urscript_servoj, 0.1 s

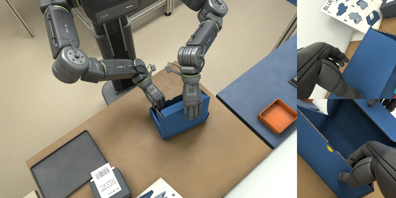R joints 89 13 -133 109 8 -70 126, 498 6 55, 33 8 -94, 92 20 34, 0, tips 13 32 104, 18 43 105, 3 41 104, -10 38 102, -23 40 91. L joints 65 28 -65 92 45 -66 30, 618 53 188, 12 0 -99, -88 46 -11, 65, tips 12 4 105, 17 -74 106, 3 -73 105, -10 -73 102, -23 -80 90. Torso joints 800. Base. Camera 891 -197 938, -45 17 -88, 45 89 -6
servoj([1.5493, 0.2207, -2.3230, 1.8985, 0.1469, -1.2231, 2.1935]) # right
rq_move(255) # right
set_thumb([0.013, 0.032, 0.104]) # right
set_index([0.018, 0.043, 0.105]) # right
set_middle([0.003, 0.041, 0.104]) # right
set_ring([-0.010, 0.038, 0.102]) # right
set_little([-0.023, 0.040, 0.091]) # right
servoj([1.1401, 0.4926, -1.1339, 1.5986, 0.7789, -1.1463, 0.5282]) # left
rq_move(50) # left
set_thumb([0.012, 0.004, 0.105]) # left
set_index([0.017, -0.074, 0.106]) # left
set_middle([0.003, -0.073, 0.105]) # left
set_ring([-0.010, -0.073, 0.102]) # left
set_little([-0.023, -0.080, 0.090]) # left
set_torso([0.800])
set_base([0.000, 0.000, 0.0000])

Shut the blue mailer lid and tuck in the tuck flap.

servoj([1.5495, 0.2203, -2.3240, 1.8986, 0.1442, -1.2233, 2.1930]) # right
set_thumb([0.011, 0.054, 0.094]) # right
set_index([0.016, 0.023, 0.093]) # right
set_middle([0.004, 0.037, 0.102]) # right
set_ring([-0.009, 0.035, 0.100]) # right
servoj([1.1279, 0.5066, -1.1345, 1.6176, 0.7705, -1.1400, 0.5348]) # left
rq_move(79) # left
set_thumb([0.013, 0.004, 0.104]) # left
set_index([0.017, -0.064, 0.106]) # left
set_middle([0.003, -0.061, 0.105]) # left
set_ring([-0.010, -0.061, 0.102]) # left
set_little([-0.023, -0.072, 0.092]) # left
set_base([0.000, 0.000, -0.0002])
